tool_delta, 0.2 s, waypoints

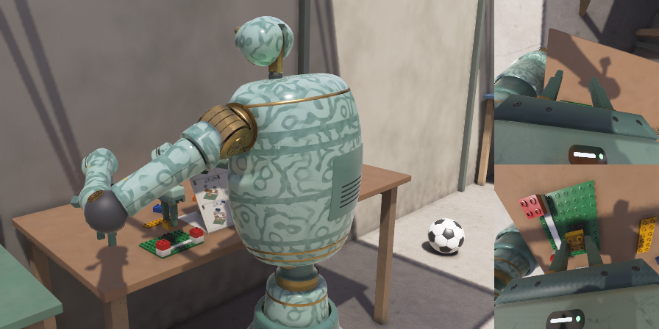R -250 618 1500, 1 100 -1, -69 1 72, 31. L -393 580 1291, 0 100 -1, -70 1 71, 51. Base. Camera 692, 0 28 96, 100 1 0

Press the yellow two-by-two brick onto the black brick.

R500500511500500500491 L500500500 B500500500
